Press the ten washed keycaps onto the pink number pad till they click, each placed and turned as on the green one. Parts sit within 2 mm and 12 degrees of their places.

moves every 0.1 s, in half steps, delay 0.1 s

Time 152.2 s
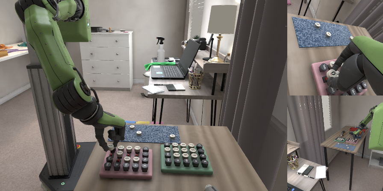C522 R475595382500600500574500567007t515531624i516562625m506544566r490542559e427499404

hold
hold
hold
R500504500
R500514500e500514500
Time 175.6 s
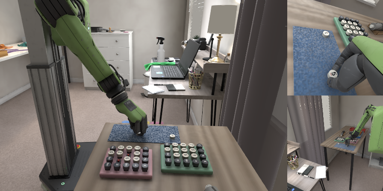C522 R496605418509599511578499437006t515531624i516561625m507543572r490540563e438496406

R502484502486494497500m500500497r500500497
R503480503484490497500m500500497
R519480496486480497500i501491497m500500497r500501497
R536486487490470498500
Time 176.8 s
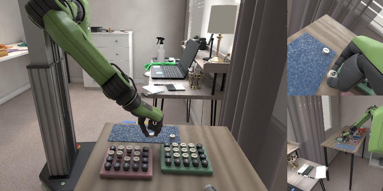C522 R507595401503600509599496514007t515531624i516561625m507545563r490543556e434497405

R458444446505444505500
R452440447505448505500
R449440452503454505500
R450442458501458504500
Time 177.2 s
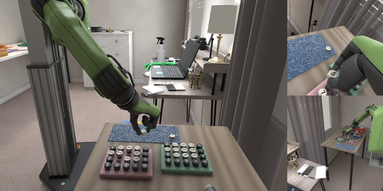C522 R498583388496599512586498551007t515531624i516561625m507545563r490543556e438495406

R456448466501466504500
R463458474499472504500
R477476485499484504500
R491490496
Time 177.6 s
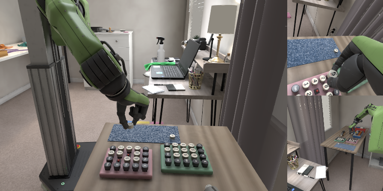C522 R489573381492599510571499570007t515531624i516561625m507545563r490543556e440494407

hold
hold
hold
R500506502e500506500
R500520502500500500500e500520500
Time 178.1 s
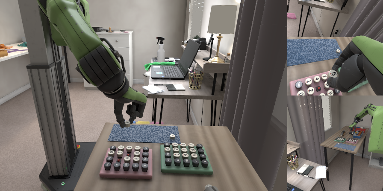C522 R489573381491599510571500570007t515531624i516561625m507545563r490543556e440494407

R500538500e500536500
R500550498e500546500
R500556498e498548500
R502550500e500546500
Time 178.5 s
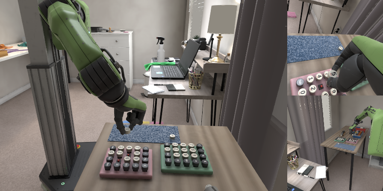C522 R489582381491599510571500570007t515531624i516561625m507545563r490543556e440503407

R502546500e500544500
R502544500e500544500
R500542500e500544500
R500530498e502540500
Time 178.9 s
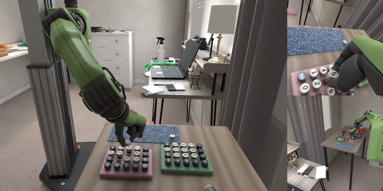C522 R489592381491599510571500570007t515531624i516561625m507545563r490543556e440513407

R500514498e502522500
hold
hold
hold
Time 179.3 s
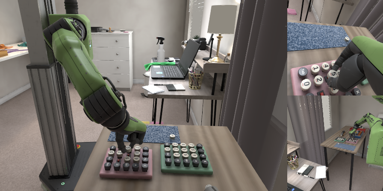C522 R489595381491599510571499570007t515531624i516561625m507545563r490543556e440516407

R500502502
hold
R500508500e500508500
R500520500e500520500
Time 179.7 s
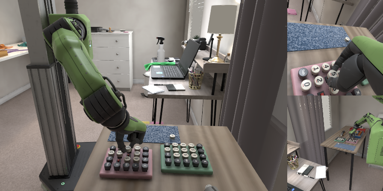C522 R489595381491599510571499570007t515531624i516561625m507545563r490543556e440516407

R500528500e500528500
R500524500e500526500
R500512500e500514500
hold
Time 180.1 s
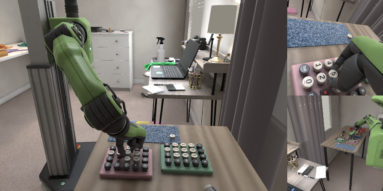C522 R489600381491599510571499571007t515531624i516561625m507545563r490543556e441521407

hold
hold
Rt501505499i501496499
Rt500499500i500499500
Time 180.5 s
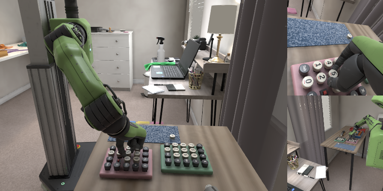C522 R489600381491599510571499571007t515531624i516561625m507545563r490543556e441521407

Rt500498500i500501500
Rt500497500i500503500
Rt500498500
Rt500499500
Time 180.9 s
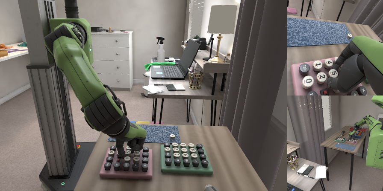C522 R489600381491599510571499570010t515529624i516563625m507545563r490543556e440521407

R500496500i500501500m500499503r500499502
R500492500502500500500t500499500i500502500m500499505r500498505
R500486500502498500500
R500478500504496499500i499501500m500500504r500499504
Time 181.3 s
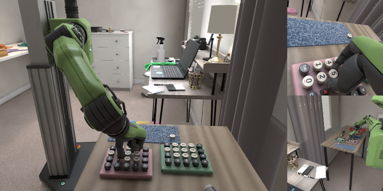C522 R489599381490599511571499570012t515528624i516565625m507544566r490541558e440521407

R510478508505496497500t500498500i499502500m499500505r500500504
R524482520503494497500t500498501m499500502r500500504
R538486531501492494500m500500502r500500503
R551492540500490492500i500501500m500500502r500500502
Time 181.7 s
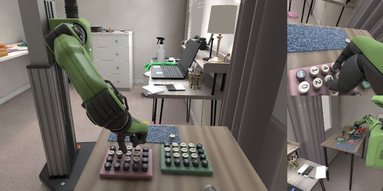C522 R492595383492599513568496573015t515525624i515568625m506543571r490540564e442519408

R559496548496490489500
R564498553494492489500m500500502r500500501
R565498557491492486500m500500502
R565502561489492483500
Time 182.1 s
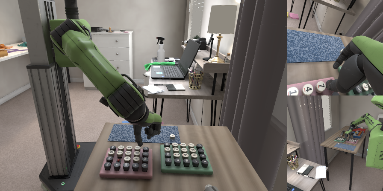C522 R505594394499600510562493578016t515525625i515569625m506543573r490540566e446515410

R565504561485494483500
R559508558483496482500
R554510553483498482500
R546516545481500482500
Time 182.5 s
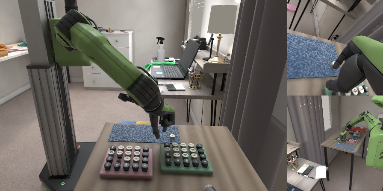C522 R518595405509600500558495581016t515525625i515569625m506543574r490540566e449510411

R537516537481502484500
R529514529483502486500
R518510520488502489500
hold
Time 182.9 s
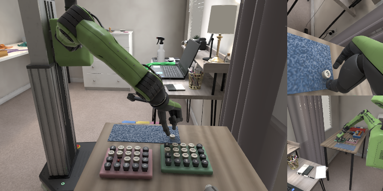C522 R527599413521597485558499581016t515525625i515569625m506543574r490540566e450507412

hold
R500500500500500500500
R500500500
R500506500
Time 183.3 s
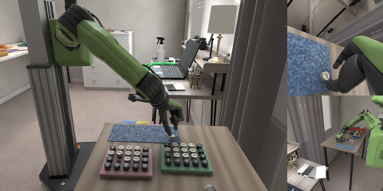C522 R528599413523596484559500581016t515525625i515569625m506543574r490540566e450507412

R498516500e500518500
R500528500e500528500
R500530500e500530500
R502520500e500520500
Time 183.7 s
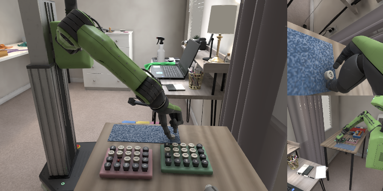C522 R527603413523596484559500581016t515525625i515569625m506543574r490540566e450510412

hold
hold
Rt500502499i500501500
Rt500506500i500492501
Ri500490501
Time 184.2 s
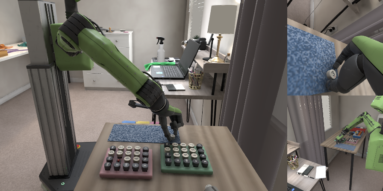C522 R528605413523596484559500581016t515525625i515569625m506543574r490540566e450513412

Ri500494500
R498502500t500505500i501494499
Rt500502499i501494498
Rt501506498i502490498m500500498r500500499
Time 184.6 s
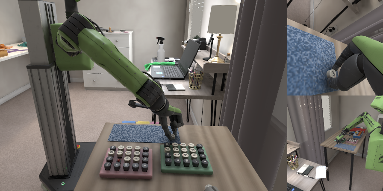C522 R528604413523596484559499581008t515530625i515562626m506543574r490540566e450513412

Rt501510497i502486496m500500497r500500497
Rt501512497i502486496m500500497
Rm500500497r500500497
Ri502488496m500500497r500500497
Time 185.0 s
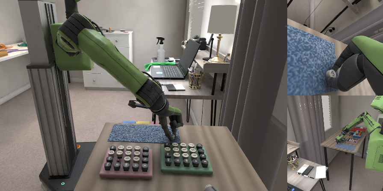C522 R528605413523596484559499581006t515530624i516560626m506543572r490540563e450513412

Rm500500497
Rm500500497r500500497
hold
R500496500m500500497r500501497e500494500
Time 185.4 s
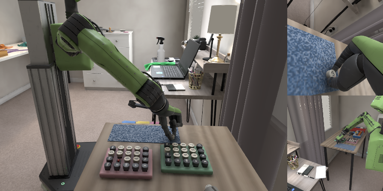C522 R528605413523596484559499581006t515531624i516560626m507544567r490541559e450513412

R500484500e500482500
R500468500t502512496m500500497r500501498e500468500
R498452502e500458500
R498442502m500501498r500501499e500454500
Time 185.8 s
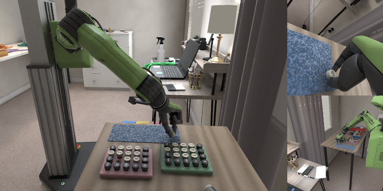C522 R528598413523596485558499581006t515531624i516560626m507544564r490542557e450507412

R498446502e500454500
R498452502e500454500
R498454502e500456500
R496452501e500456500
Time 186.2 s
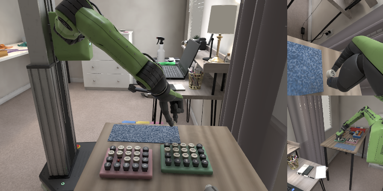C522 R528588413523596485558499581007t516531624i516560626m507545563r490542556e450497412

R496458501e500458500
R496472501e500464500
R498488502
R500498500
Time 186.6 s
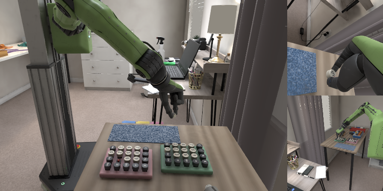C522 R527581413523596484559500581007t516531624i516560626m507545563r490542556e450490412

hold
hold
hold
R497512503500510498500
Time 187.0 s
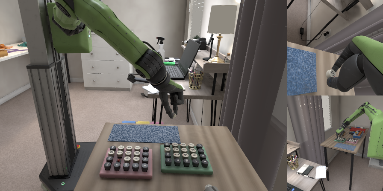C522 R527582413523596484559500581007t516531624i516560626m507545563r490542556e450490412

R492528507503522497500
R486540507503530495500
R484544509502536492500
R477548511500542492500
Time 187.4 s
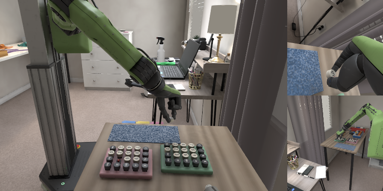C522 R525589415523596481574496567007t516531624i516560626m507545563r490542556e445494409

R473546513499546494500
R467542511497548495500
R463536508496548499500
R464528507498546502500
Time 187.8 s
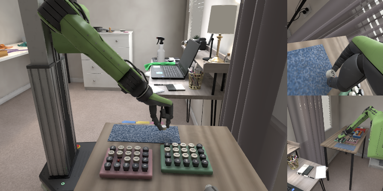C522 R518599417517595472593494537007t516531624i516560626m507545563r490542556e439501407

R471524504499542504500
R482520500502534509500
R494520499504526509500
R502516500505518507500
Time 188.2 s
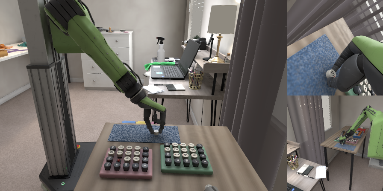C522 R513603417507595470599497514007t516531624i516560626m507545563r490542556e444499409

R502510500505510503500
R500502500503504503500
R500500500
hold
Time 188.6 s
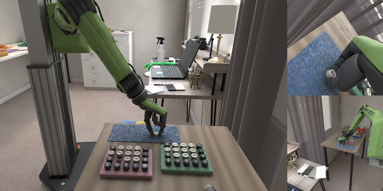C522 R513604417502596473600500507007t516531624i516560626m507545563r490542556e452495412

hold
Rt501509498i501491497
Rt500503499i500497499
Rt500499500i500501500
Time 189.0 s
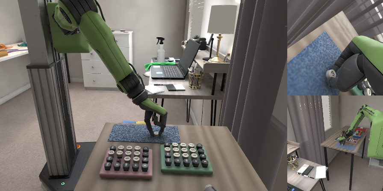C522 R513605417502596473600500507007t516530624i515560626m507545563r490542556e452495412

Rt500498500i500502500
Rt500497500i500504500
Rt500496500i499504500
Rt500495500i499508500m500500502r500499504
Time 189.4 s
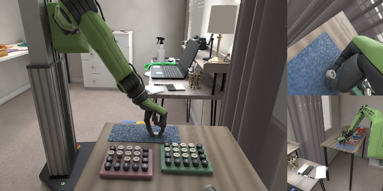C522 R513605417502596473600500507012t515527624i516563625m507545563r490542556e452495412

Rt500498500i500508500m500499507r500498506
Ri500504500m500499505r500498507
Rm500500506r500499505
Ri500499500m500500505r500500504
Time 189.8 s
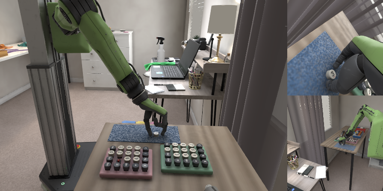C522 R513605417502596473600500507018t515524624i515570626m507544569r490540563e452495412

R500494502499500496500m500500502
R498488502497498493500i500499500m499500502
R500482500498492489500i500499500m499500502
R504480499501488488500
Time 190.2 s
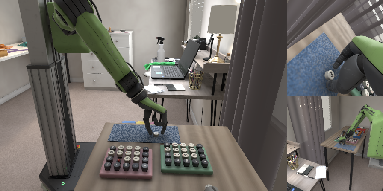C522 R513603417505596472600497508017t515524624i515570626m506543573r490540566e450496411

R514484501510484490500m500500501
R522488501519480496500
R521492498528478504500
R510492494533476509500
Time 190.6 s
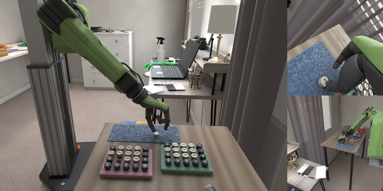C522 R517600417513598486597491522017t515524624i515569626m506543574r490540566e439501407

R498490491533476515500
R488486491531478519500
R483486494524482522500
R480486496519486518500
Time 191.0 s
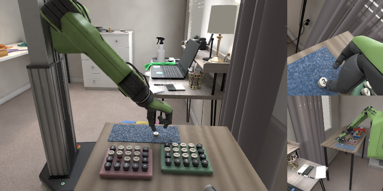C522 R515598416502600507594495535017t515524624i515569626m506543574r490540566e442499408

R488490499510492510500
R494496501503498505500
hold
hold
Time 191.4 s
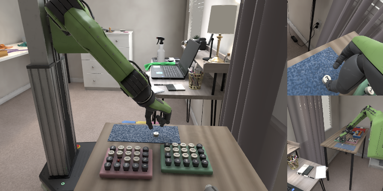C522 R513596416495599513592500539017t515524624i515569626m506543574r490540566e445497409

R502500502500498500500
R501500504
hold
hold
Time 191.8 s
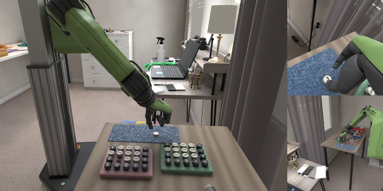C522 R513596417494599513592500540017t515524624i515569626m506543574r490540566e445498409

hold
R498504500
R498518500e498518500
R500534500e500534500
R502542500e500542500
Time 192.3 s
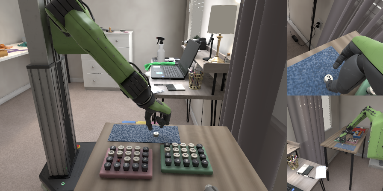C522 R512600417494599513592500540017t515524624i515569626m506543574r490540566e445501409

R502534500e500534500
R502518500e500520500
hold
hold
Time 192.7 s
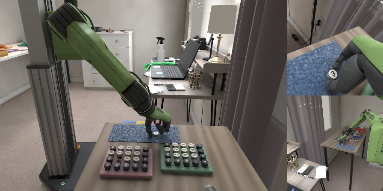C522 R513605417494599513592500540017t515524624i515569626m506543574r490540566e445506409

hold
hold
Rt500505500i500494500
Rt500510500
Rt500504500i500494500
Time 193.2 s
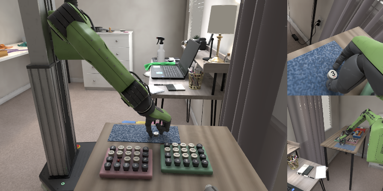C522 R513605417495599513592500540011t515529624i515565626m506543574r490540566e445506409

Rt499504500i500494500
Rt500500499i500497499
Rt501506498i501494498m500500499r500500499
Rt501511497i501491497m500500497r500500497
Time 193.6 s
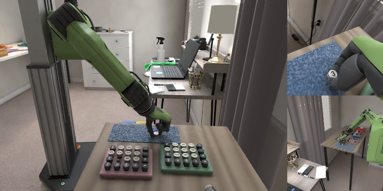C522 R513605417494599513592500540008t515530624i515562625m506543574r490540566e445506409

Rt501512497i501490497
Ri502490497m500500497r500500497
Rm500500497r500500497
Rt501510497m500500497
